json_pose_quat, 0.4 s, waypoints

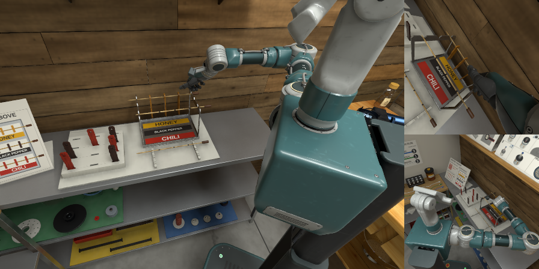R 433 -394 255, -9 -3 -100, 88 -47 -6, 0, tips 63 97 79, 22 62 92, 5 63 97, -12 60 92, -30 54 79. Base. Camera 146 370 760, 23 -71 -67, -93 -37 7
{"arm": {"position": [0.433, -0.394, 0.255], "rotation": [0.008, -0.857, -0.513, 0.046], "gripper": 0.000, "thumb": [0.063, 0.097, 0.079], "index": [0.022, 0.062, 0.092], "middle": [0.005, 0.063, 0.097], "ring": [-0.012, 0.060, 0.092], "little": [-0.030, 0.054, 0.079]}, "base": [0.000, 0.000, 0.000]}

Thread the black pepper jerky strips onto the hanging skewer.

{"arm": {"position": [0.412, -0.401, 0.262], "rotation": [0.025, -0.631, -0.772, 0.068], "thumb": [0.057, 0.099, 0.078], "index": [0.022, 0.057, 0.088], "middle": [0.005, 0.058, 0.092], "ring": [-0.012, 0.055, 0.087], "little": [-0.030, 0.053, 0.078]}}
